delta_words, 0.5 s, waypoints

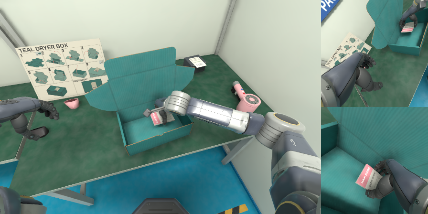R 4 559 404, 0 100 -1, -36 1 93, 71, tips 16 6 124, 21 91 125, 4 94 126, -13 87 122, -28 90 109. L -356 375 233, 0 100 -1, -26 -1 -96, 60, tips 15 -9 125, 21 -84 125, 4 -84 125, -13 -85 121, -28 -87 109. Base. Head 0 50. Camera 635, 0 77 64, 100 0 0

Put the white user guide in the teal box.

R down 59 tipaway 0 close 15t501511500i500490500m500501500r500500500l500501500 L right 0 close 1t500499500i500499500m500500500r500500500l500500500 B501500500 E499500
